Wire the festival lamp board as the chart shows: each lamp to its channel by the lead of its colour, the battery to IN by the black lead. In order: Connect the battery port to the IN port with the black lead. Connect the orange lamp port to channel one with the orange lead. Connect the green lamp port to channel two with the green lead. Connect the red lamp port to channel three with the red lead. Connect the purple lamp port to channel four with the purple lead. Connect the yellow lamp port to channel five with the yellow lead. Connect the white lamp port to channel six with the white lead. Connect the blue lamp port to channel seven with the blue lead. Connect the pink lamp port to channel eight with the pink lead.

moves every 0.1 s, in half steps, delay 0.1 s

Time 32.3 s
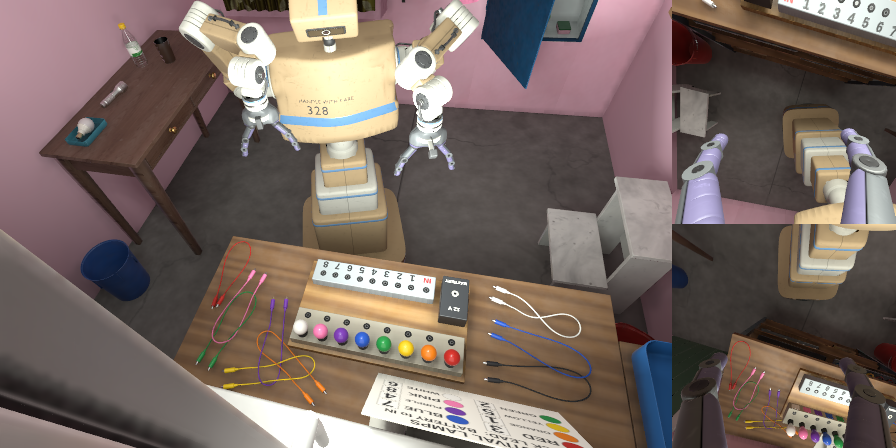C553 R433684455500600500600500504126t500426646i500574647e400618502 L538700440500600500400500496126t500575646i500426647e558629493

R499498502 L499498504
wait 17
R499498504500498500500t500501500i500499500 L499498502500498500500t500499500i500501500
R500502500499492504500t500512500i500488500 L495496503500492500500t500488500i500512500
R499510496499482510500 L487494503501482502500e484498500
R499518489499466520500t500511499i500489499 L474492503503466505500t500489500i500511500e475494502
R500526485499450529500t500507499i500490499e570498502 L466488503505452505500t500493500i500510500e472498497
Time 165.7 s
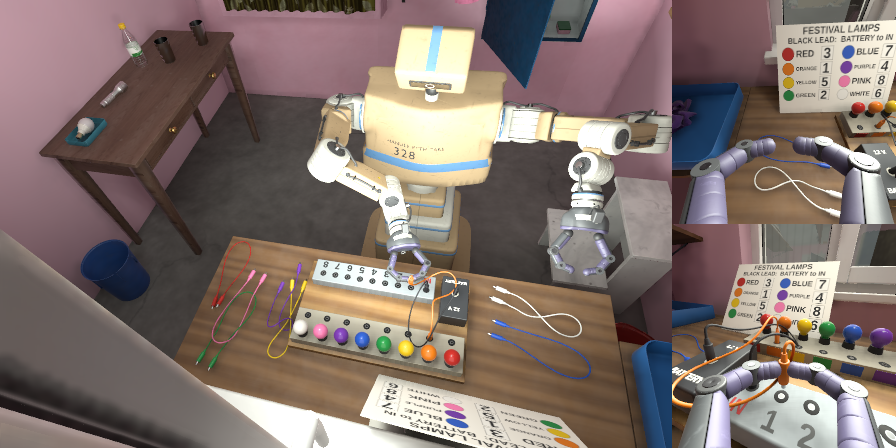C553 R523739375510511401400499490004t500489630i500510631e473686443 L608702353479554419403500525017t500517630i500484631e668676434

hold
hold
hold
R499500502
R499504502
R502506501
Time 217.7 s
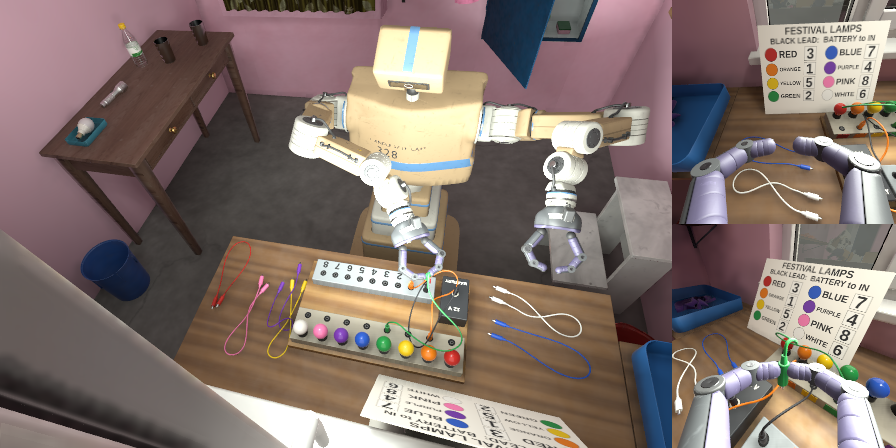C553 R529716364529535411405498468005t500489629i500510630e460672451 L595702356478555419403500526017t500517630i500484630e655673439

R434564561477528494500t500511493i500482488
R447558550474524495500t500513491i500480486
R469554531476516498500t500515490i500478484
R485550517480510499500t500516489i500475481
R492536506486506498500i500476482
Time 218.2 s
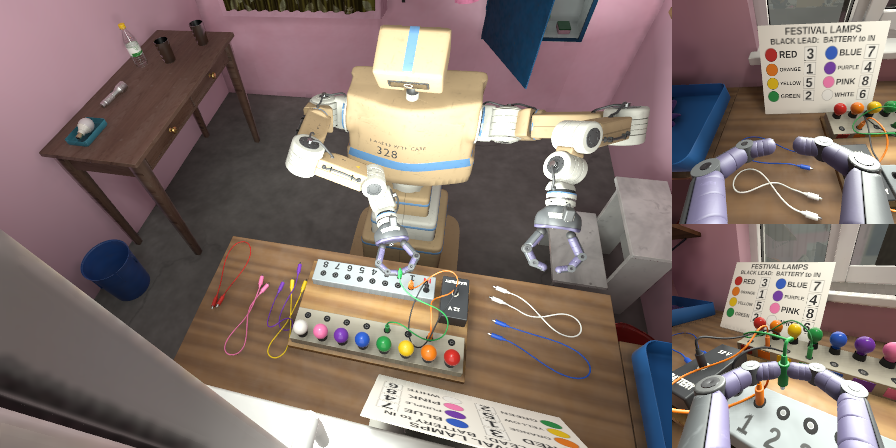C553 R515733376512517402401499487004t500489629i500510630e458685447 L595702356478555419403500526017t500517630i500484630e655673439

R497524503490502499500t500512493i500480487
R497510503t500508495i500486491
Ri500487492
Rt500508495
hold
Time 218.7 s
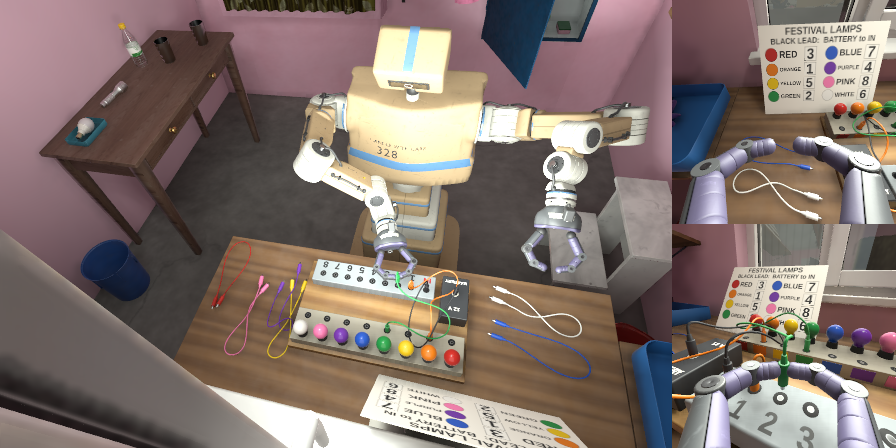C553 R514739377510509401401498490005t500489629i500510630e462688446 L595702356478555419403500526017t500517630i500484630e655673439

hold
hold
R499496502
R498494501 L497494503
R498494501
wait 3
R499502502
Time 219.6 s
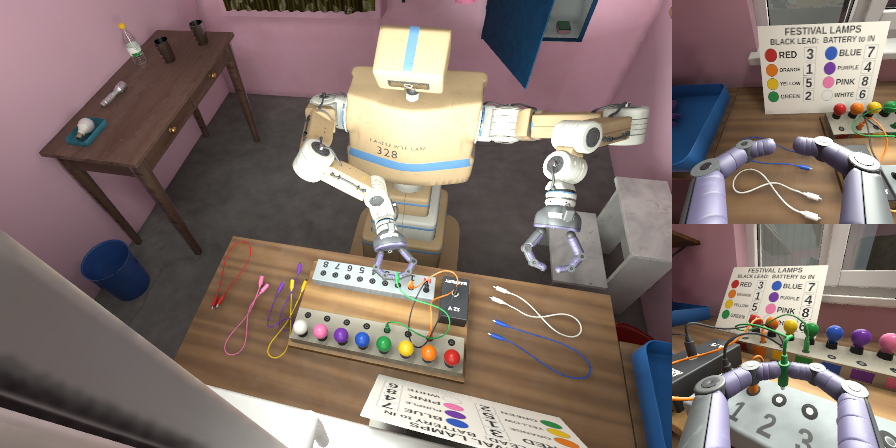C553 R514738376510509401401498490005t500489629i500510630e462688446 L594702356478555419403500526017t500517630i500484630e655673439

R501506502
R501508502
R501508504
R499508504
R499508504
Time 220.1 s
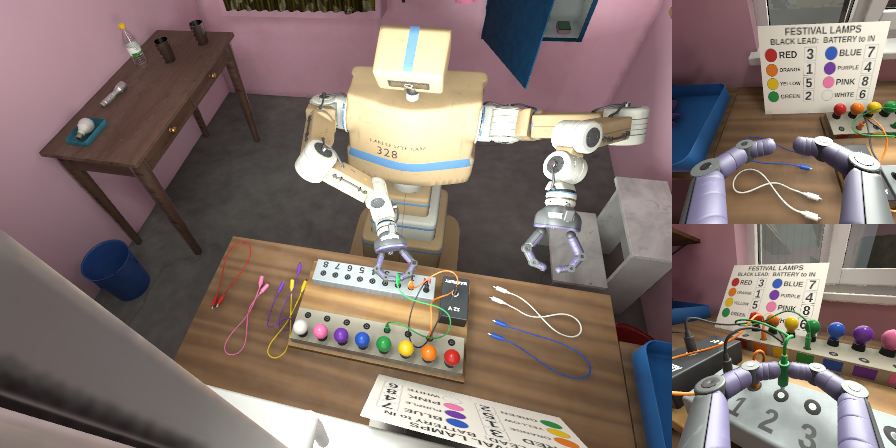C553 R514741376510509401401498490005t500489629i500510630e464689445 L595702356478555419403500526017t500517630i500484630e655673439

R499508502
R499508502
R499508504
R499508504
R499512504t500509495i500485491
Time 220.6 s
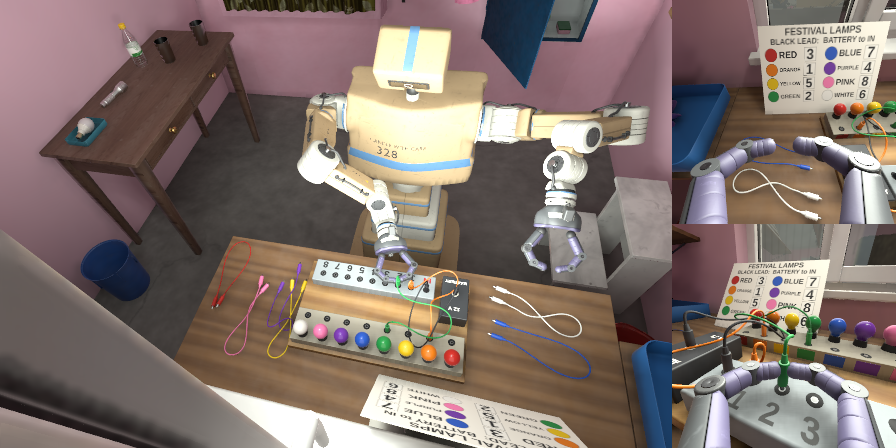C553 R515743377510509401401499490005t500489629i500510630e466689445 L595702356478554419403500526017t500517630i500484630e655673439

R498514501t500511493i500482488
R498516501t500513492i500480486
R499518502t500514491i500477484
R499520504t500516489i500475481
R497518503t500517488i500473479
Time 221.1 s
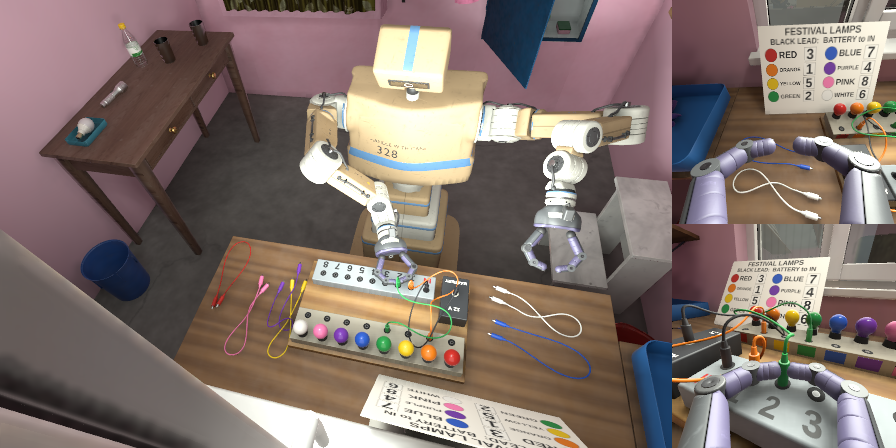C553 R515745376510508401401499490004t500489629i500510630e467690445 L595702356478554419403500526017t500517630i500484630e655673439

R499498502500500500500t500517487
R499496502502500501500
hold
hold
hold
